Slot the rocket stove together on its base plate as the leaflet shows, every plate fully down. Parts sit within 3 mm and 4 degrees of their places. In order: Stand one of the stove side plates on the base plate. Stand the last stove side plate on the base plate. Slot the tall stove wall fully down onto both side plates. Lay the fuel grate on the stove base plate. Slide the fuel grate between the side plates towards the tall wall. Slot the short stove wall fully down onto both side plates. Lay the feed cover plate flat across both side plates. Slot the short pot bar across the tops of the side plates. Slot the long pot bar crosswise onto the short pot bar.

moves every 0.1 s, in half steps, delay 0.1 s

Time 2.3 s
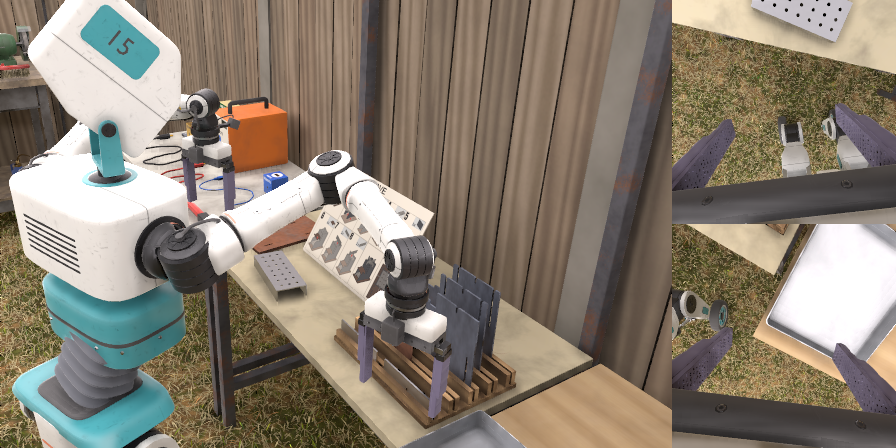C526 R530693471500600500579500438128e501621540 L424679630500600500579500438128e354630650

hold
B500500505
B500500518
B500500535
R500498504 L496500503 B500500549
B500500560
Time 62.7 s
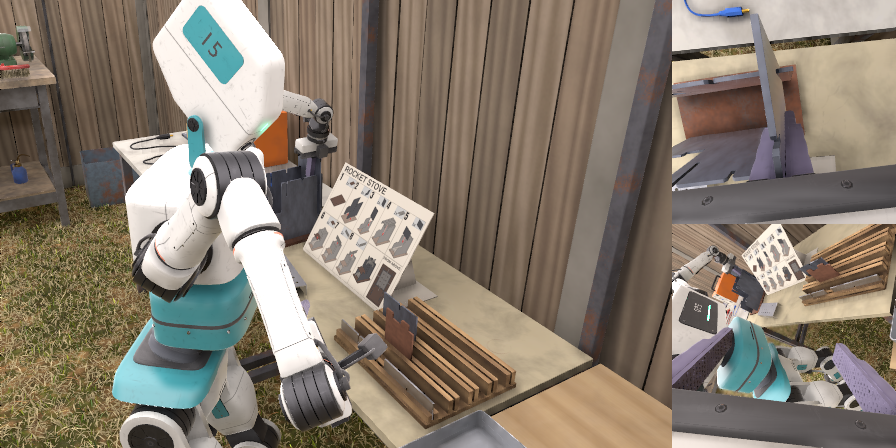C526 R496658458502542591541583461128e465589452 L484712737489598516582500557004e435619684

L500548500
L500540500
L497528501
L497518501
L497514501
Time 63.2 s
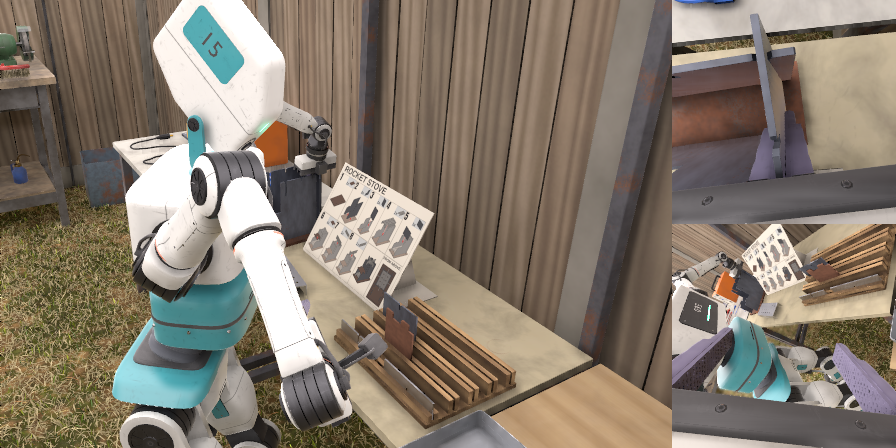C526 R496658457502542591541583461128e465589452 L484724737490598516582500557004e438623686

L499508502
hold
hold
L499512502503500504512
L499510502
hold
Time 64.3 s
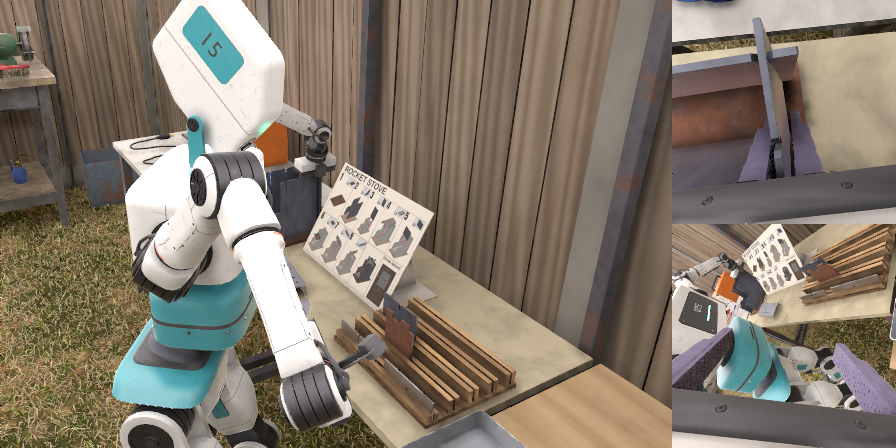C526 R496658457502542591541583461128e465589452 L483723737489598517582500557016e438622686

L499442497495500497500e478488494
L501430498490500493500
L500424500488500492500
L500424500488500492500
L500424500488500492500
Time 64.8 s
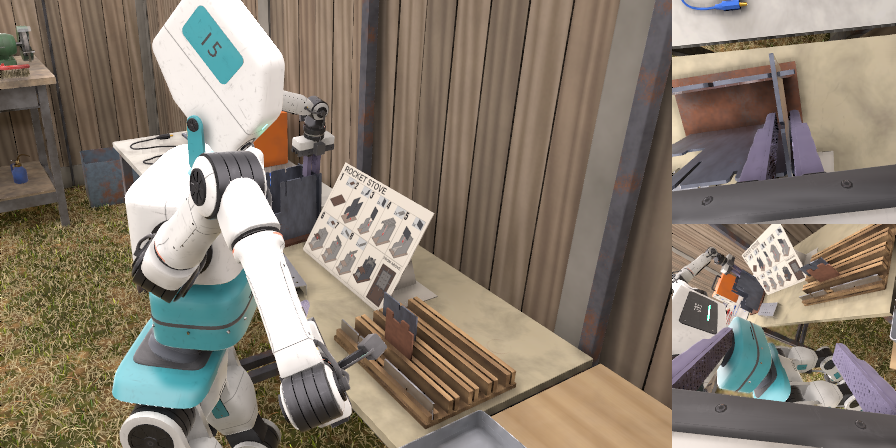C526 R496658457502542591541583461128e465589452 L483707737494599510582500557016e433619684

L500426500488500492500
L500438500489500495500
L500454500491500496500
L501476498
hold
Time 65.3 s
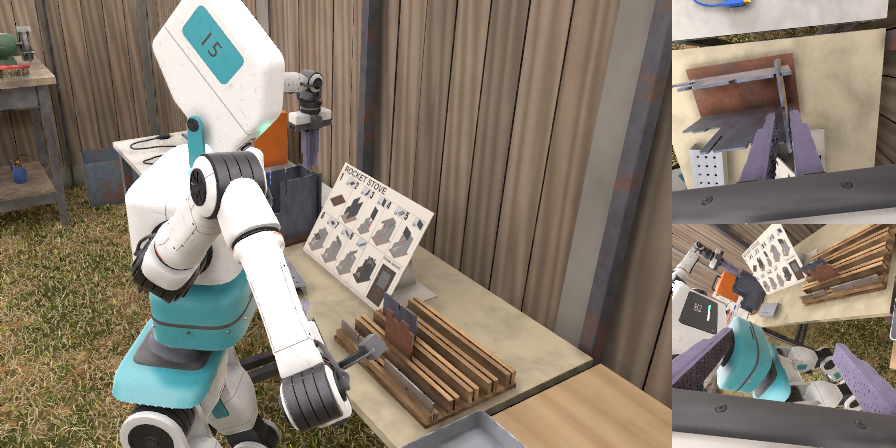C526 R496658457502542591541583461128e465589452 L483690737500600501582500557016e431617683

hold
hold
hold
L502494481500506500540
L508490460500510500540
L516490443500512500540
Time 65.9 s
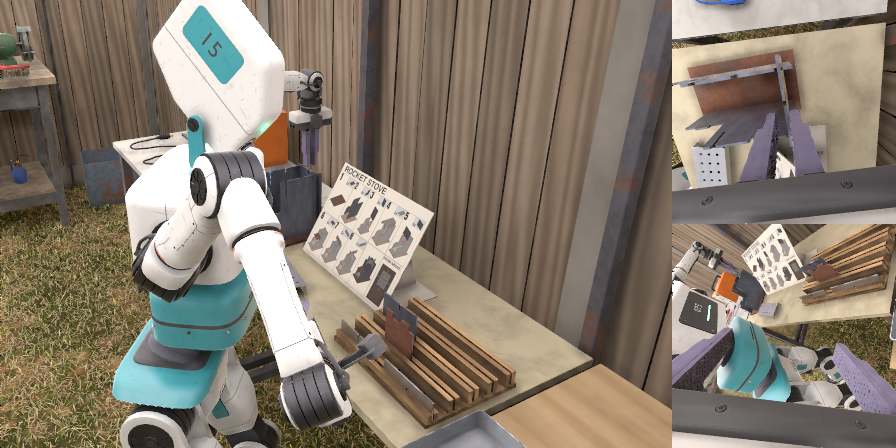C526 R496658457502542591541583461128e465589452 L484689733500600501584500553016e429615682

L523494438498514499540
L522500444498512499540
L519502456500510500540
L509500476500506500540
L503500493498502499540
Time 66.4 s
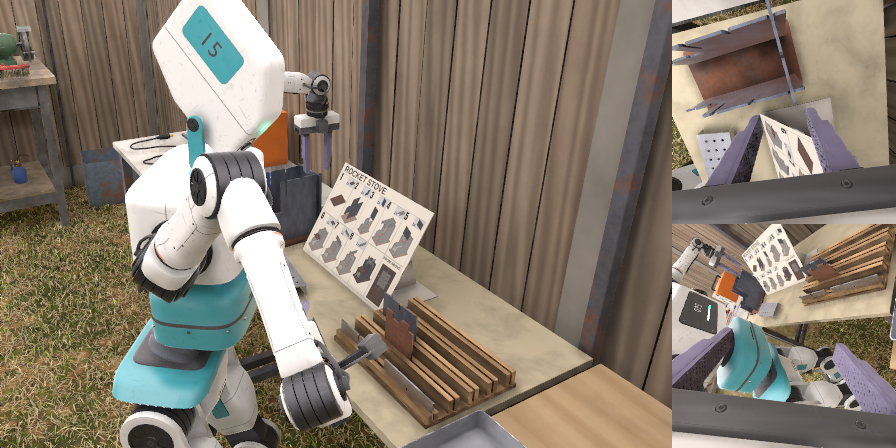C526 R496658457502542591541583461128e465589452 L489688720500600501589500545056e426612680

L500502500498500499540
L500502500500500500540
L500500500500500500537
hold
hold
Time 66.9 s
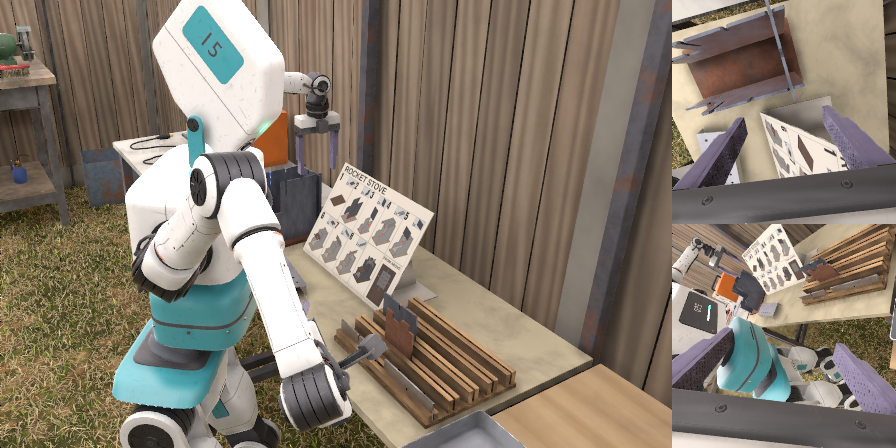C526 R496658457502542591541583461128e465589452 L489688720500600501589500545104e426612680

hold
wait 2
B497500501
B487500505
B473500510
B460499515
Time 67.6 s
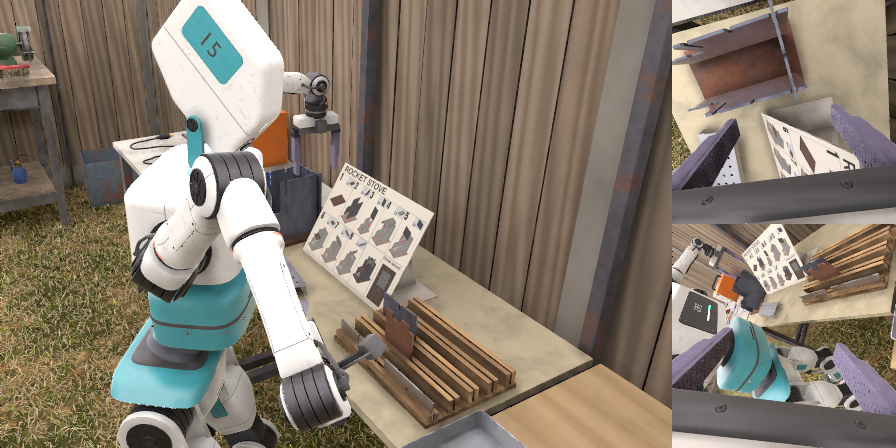C526 R494659458501542591541583462128e461589453 L485688721500600501589500546116e419612680

B450499519
B443499522
L498500499 B440499523
R499498502 B441499522
B446499520
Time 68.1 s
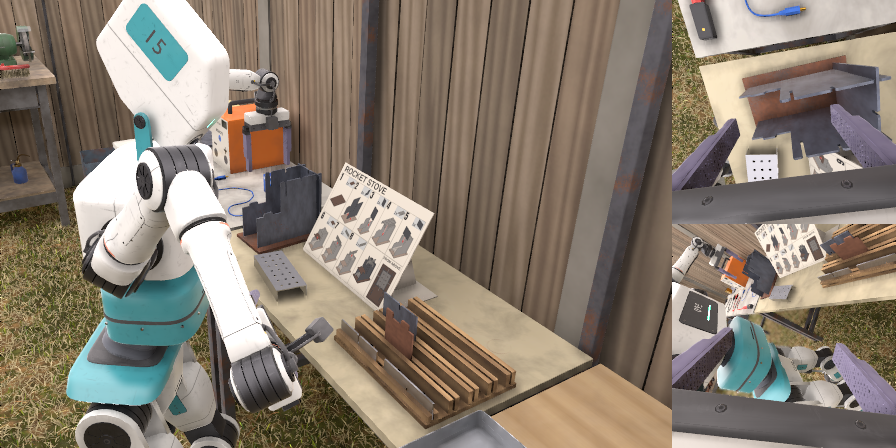C526 R471658467494542591544583465128e439589459 L441688727500600501585500552116e378612682

B453499518
R503502499 B464499514
B476500509
L504500500 B490500504
hold
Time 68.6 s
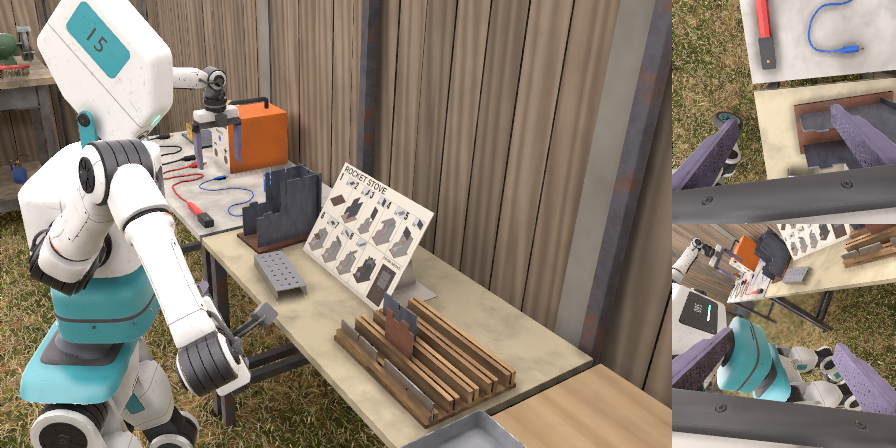C526 R455658471489542590546583467128e426589461 L411688730501600501582499557116e354612681

hold
hold
hold
hold
hold
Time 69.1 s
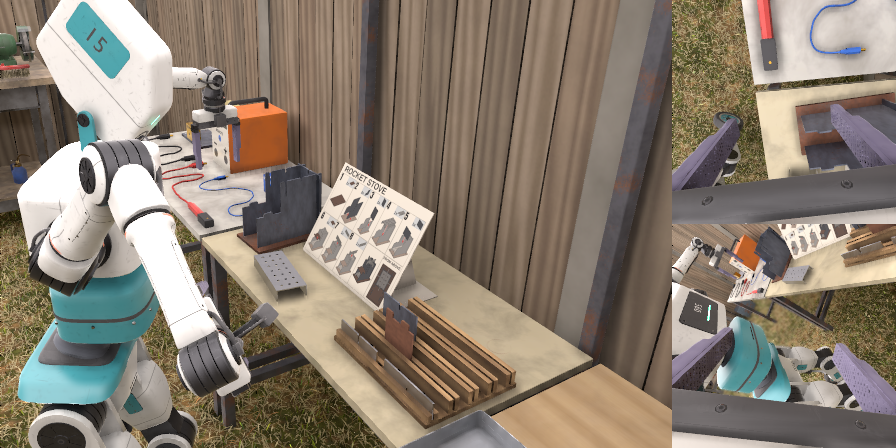C526 R456658471489542590546583467128e426589461 L412688730500600501582500557116e355612681

L515510478500502500500
L530522455500504500500
L542532436500508500500
L548536427500510500500
L552538423500510500500
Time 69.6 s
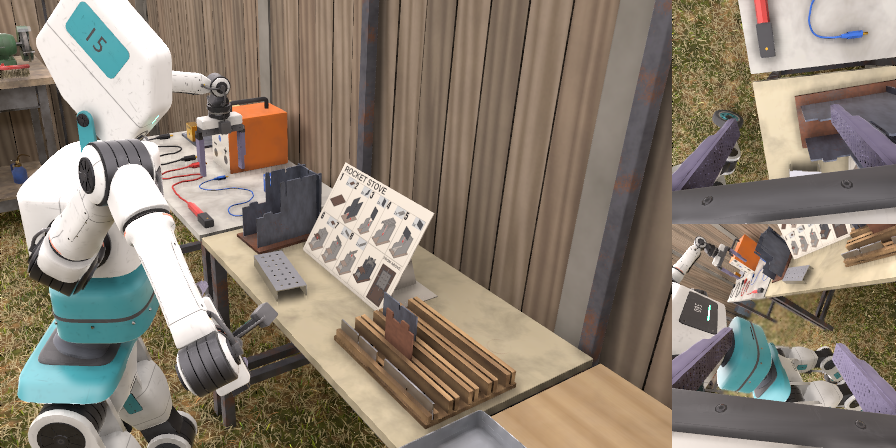C526 R456658471489542590546583467128e426589461 L419694719500600501585500553116e356611681

L553538421498510499500
L553540421498512499500
L553540421498512499500
L553538421498510499500
L553538421500508500500
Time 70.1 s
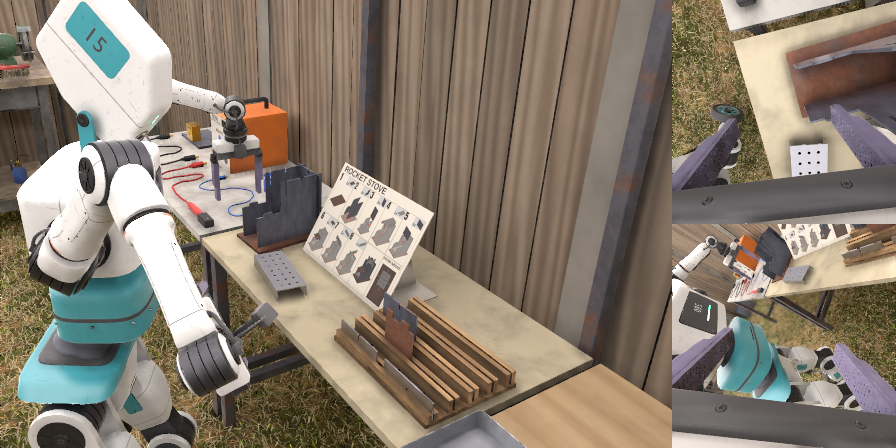C526 R456658471489542590546583467128e426589461 L434704698500600500590500544116e365615686

L553538421500508500500
L552538423498506499500
L552538423
L553540421499502497500
L553540421
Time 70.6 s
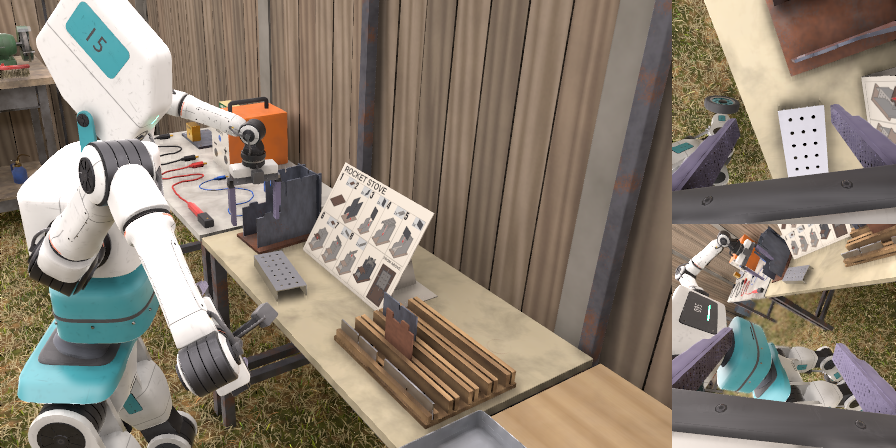C526 R455658471489542590546583467128e426589461 L448715676499600500592500540116e379632693

L552538423
L552538423e573640490
L551538425e576624476
L545532433e567590472
L534524447
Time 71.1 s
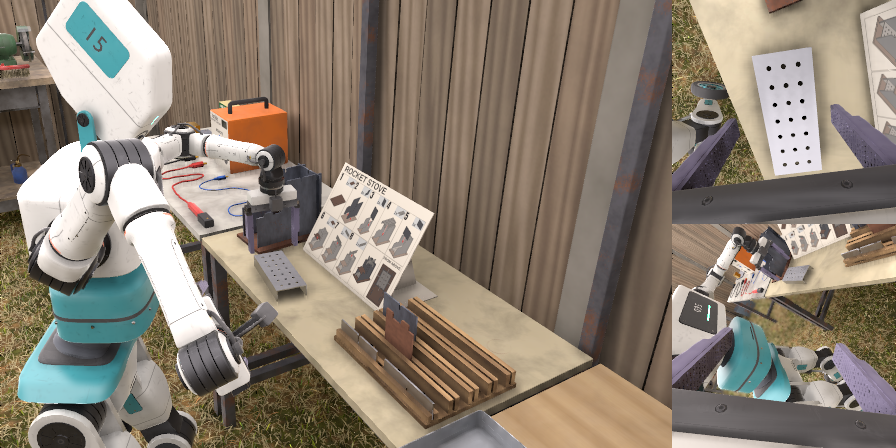C526 R456658471489542590546583467128e426589461 L463725655500600500592500539116e398665690

L518514471
hold
hold
hold
L500524500
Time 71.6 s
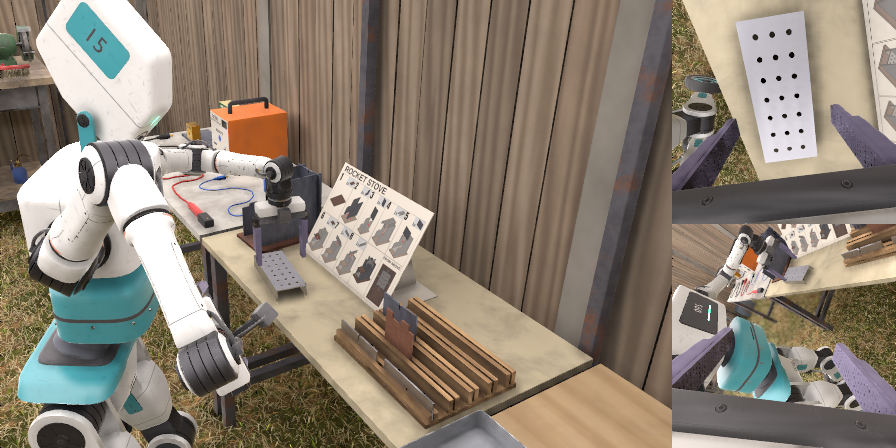C526 R455658471489542590546583467128e426589461 L466728650500600500592500539116e402668688

L500550500
L498564499
L498562499500500500460
L500552500500500500460
L500536500500502500460
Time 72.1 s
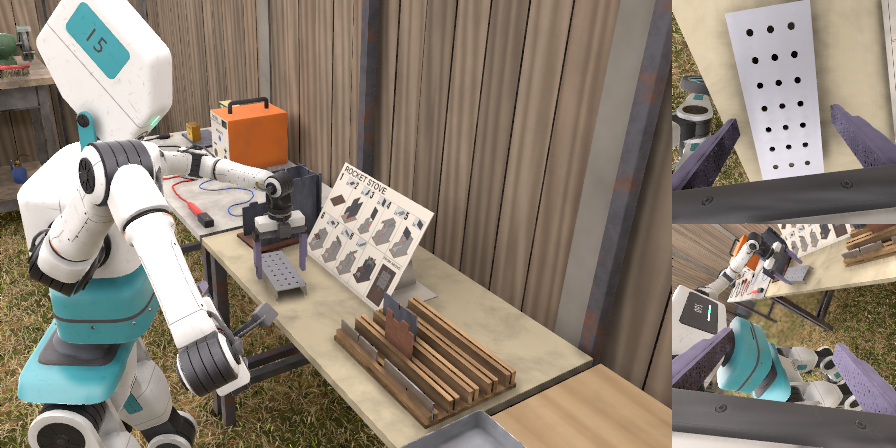C526 R456658471489542590546583467128e426589461 L466742650500600500592500539113e401673687

L500518500500502500460
L500508500500500500490
L500508500500500500490
L500508500500500500490
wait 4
L500486500
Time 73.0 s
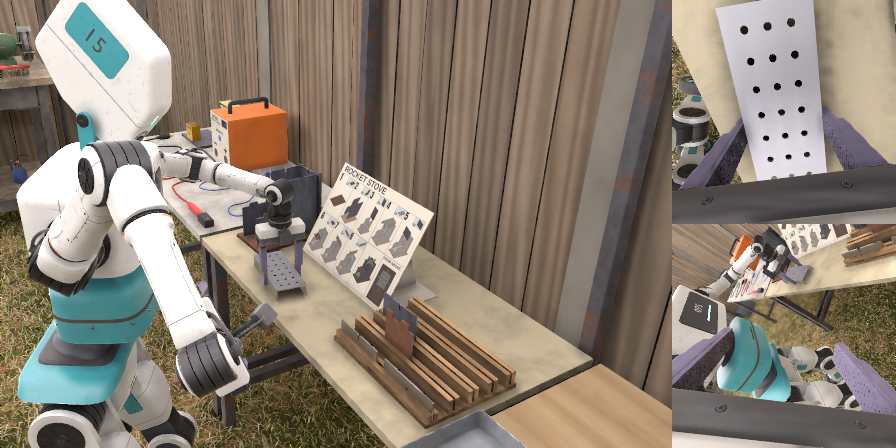C526 R455658471489542590546583467128e426589461 L466744650500600500592500539087e401673687

L499460502500502500500
L501424503501512498500
L495398502501522498500
L488390506501532498500
L479392512501536498500
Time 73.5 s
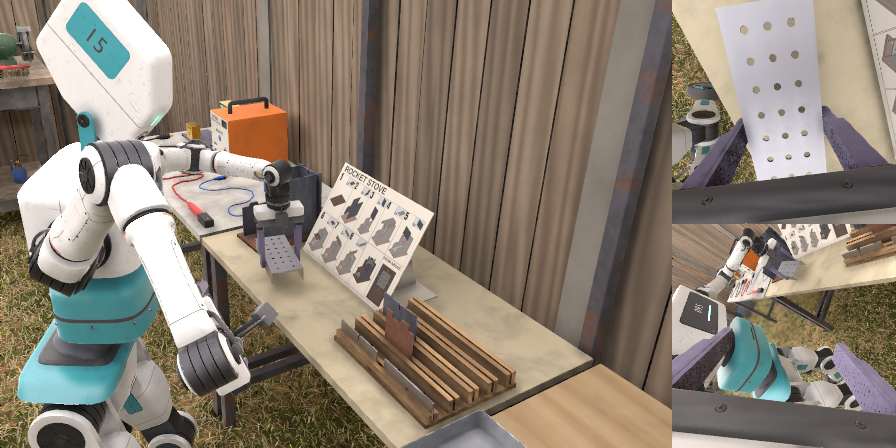C526 R456658471489542590546583467128e426589461 L465725651501600500597499524087e400665690

L465396519499538497500
L450402525499538497500
L442408530501538498500
L436414532501538498500
L431418534501538498500
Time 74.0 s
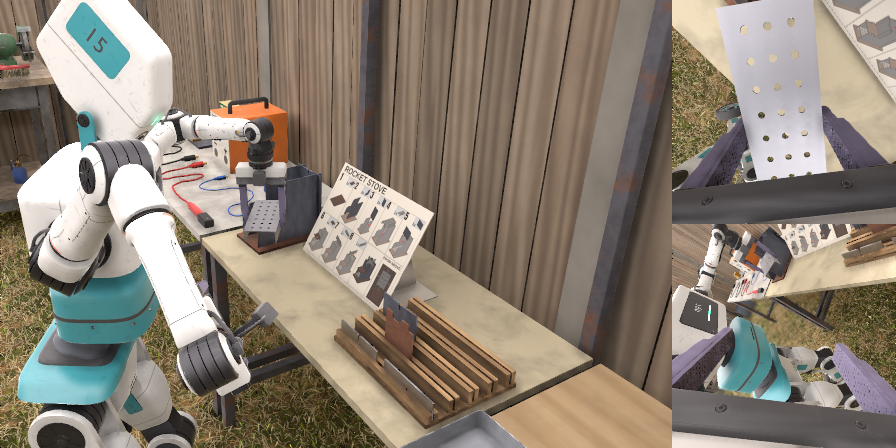C526 R456658471489542590546583467128e426589461 L453702657503600498600497491087e388647694

L427424538501536498500
L422438547501536498500
L419454554501538498500
L423480563501538498500
L432506569501536498500
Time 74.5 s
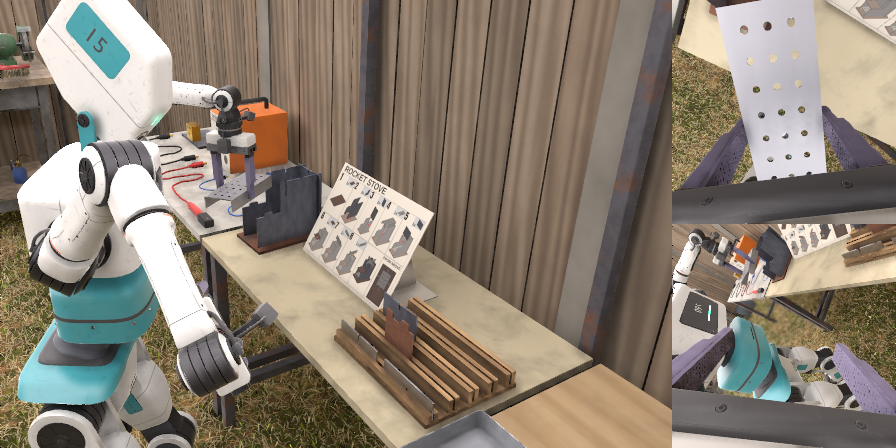C526 R455658471489542590546583468128e426589461 L430686671505600495588493453087e353619683

L447536574503536499500
L462556575503538499500
L475568572503538499500
L483570565504538497500
L490562555504532497500
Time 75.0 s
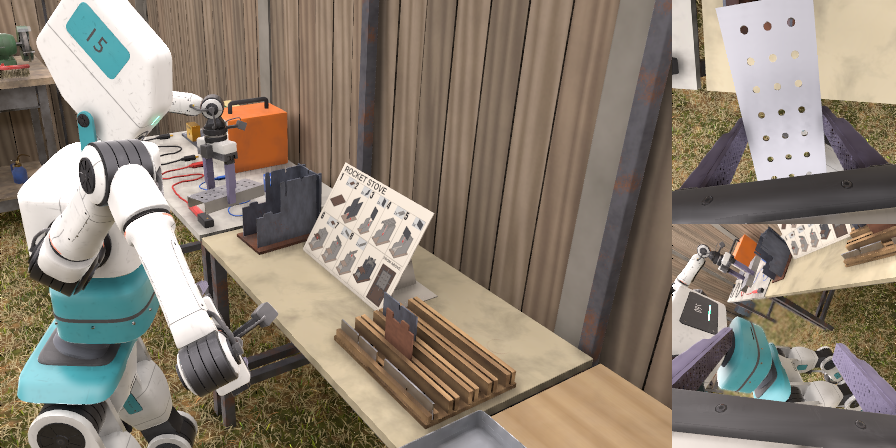C526 R456658471489542590546583467128e426589461 L420703690505600493566491425087e344622680

L495548544501524498500
L499524526503514499500
hold
L501494498
hold
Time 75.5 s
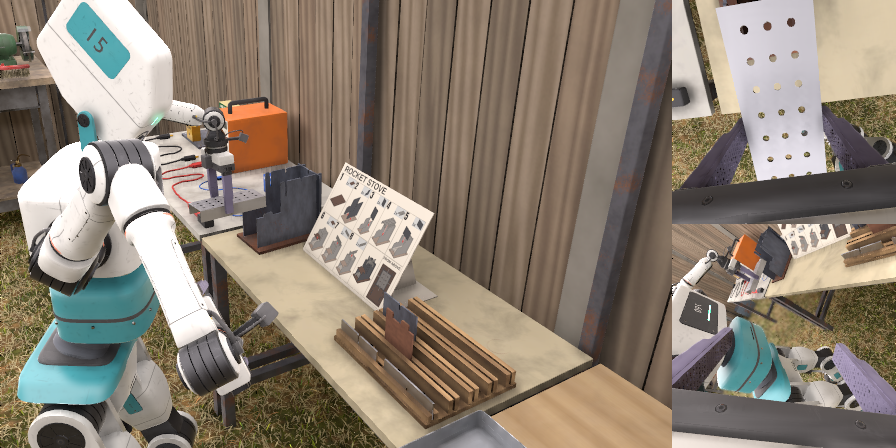C526 R456658471489542590546583467128e426589461 L419710696504600493556492418087e346624681

hold
hold
hold
L503494499
hold
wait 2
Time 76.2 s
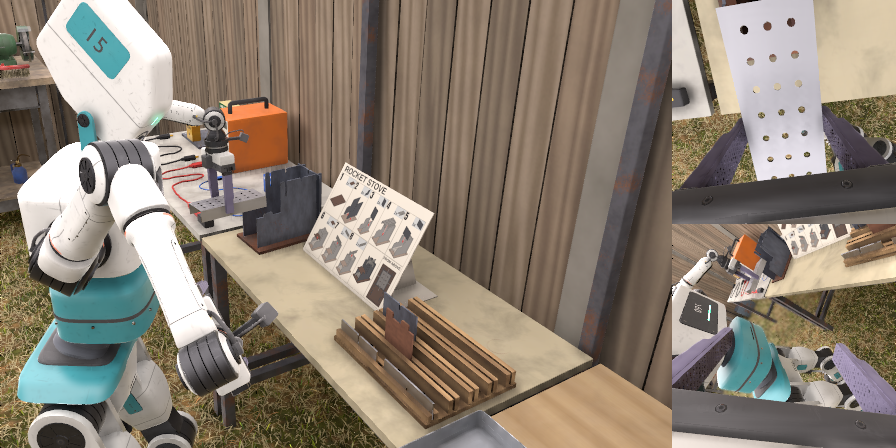C526 R456658471489542590546583467128e426589461 L420710696504600493556492418087e346624682

L512498508
L526504515499500497500
L531506519
L525506516
L515508510
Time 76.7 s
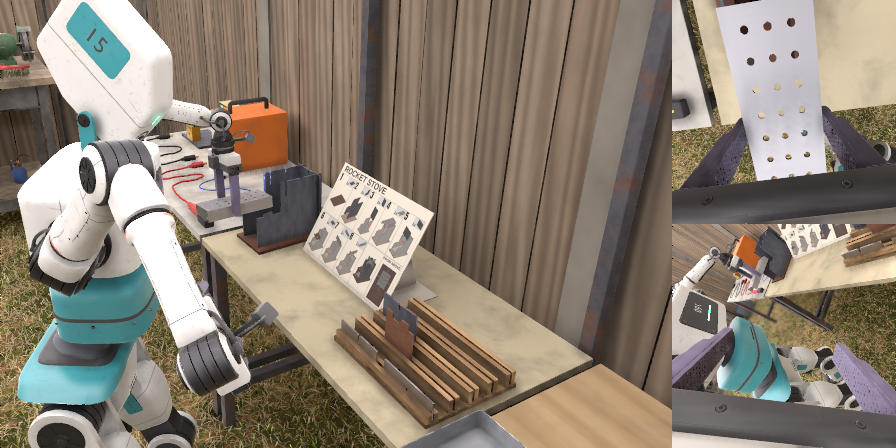C526 R456658471489542590546583467128e426589461 L425712699505600492556491418087e352626685

L505510503
L498506504
L495502506
L496508505503500499500
L498516499504500502500
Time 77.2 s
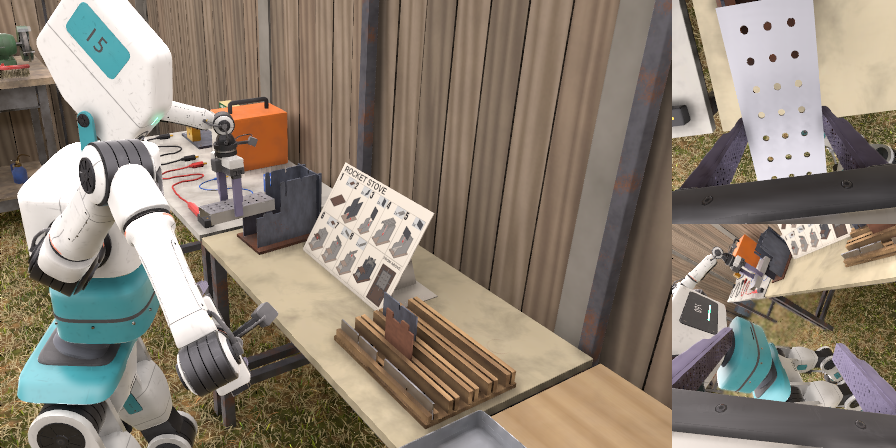C526 R456658471489542590546583467128e426589461 L425715701505600493556491418087e352627686

L501522498507500503500
L503526499509500504500
L505538498507500503500
L510550502507500503500
L516558508
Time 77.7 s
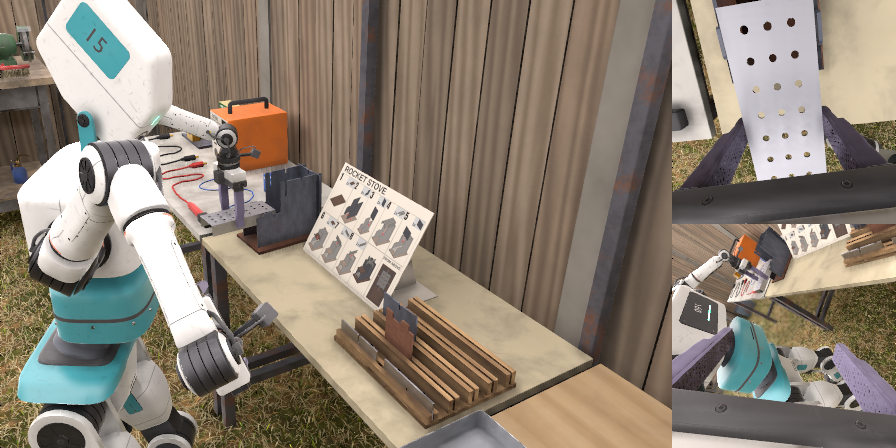C526 R456658471489542590546583467128e426589461 L427726701501600500556499417087e359628688

L523558513
L525552516
L527542517
L522524515
L515510510
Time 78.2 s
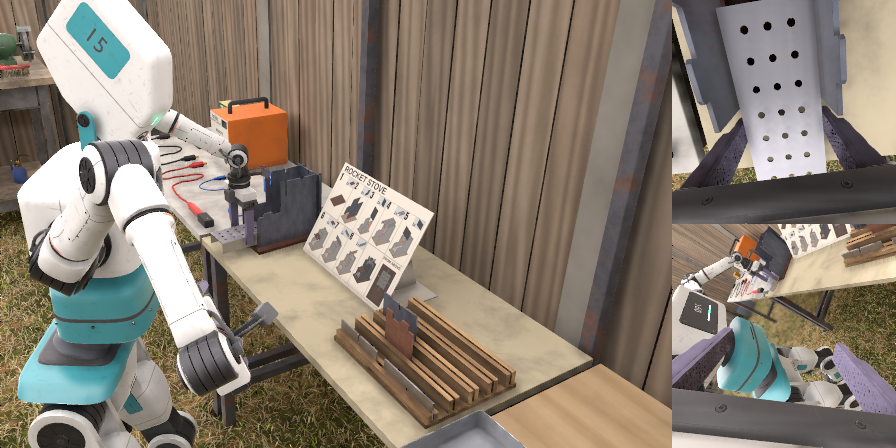C526 R456658471489542590546583467128e426589461 L433740705500600500556500417087e369635692

L508504506
L503502504
L500500500500500500500
hold
hold
